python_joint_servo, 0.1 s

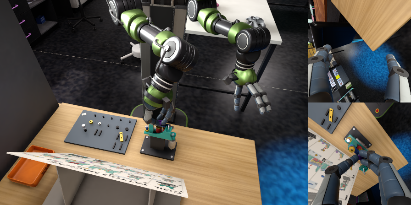R joints -41 28 69 -36 -92 -99, 545 103 1022, -4 5 -100, -73 69 6, 1, tips 0 -10 144, 12 7 145, -12 8 145. L joints 29 -16 118 0 -97 0, 413 404 1009, 61 33 -72, -63 -34 -70, 126, tips 0 75 145, 12 -74 147, -12 -74 147. Torso joints 816. Base. Camera 952 165 1533, -68 -13 -72, -20 98 1
right.servo_j([-0.710, 0.489, 1.206, -0.635, -1.602, -1.721])
right.gripper.move(0.001)
right.move_thumb(0.000, -0.010, 0.144)
right.move_index(0.012, 0.007, 0.145)
right.move_middle(-0.012, 0.008, 0.145)
left.servo_j([0.503, -0.287, 2.058, -0.002, -1.699, -0.004])
left.gripper.move(0.126)
left.move_thumb(0.000, 0.075, 0.145)
left.move_index(0.012, -0.074, 0.147)
left.move_middle(-0.012, -0.074, 0.147)
torso.move(0.816)
base.move(0.000, 0.000, 0.000)

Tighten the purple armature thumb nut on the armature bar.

right.servo_j([-0.715, 0.548, 1.112, -0.649, -1.758, -1.461])
right.gripper.move(0.000)
right.move_thumb(0.000, -0.009, 0.144)
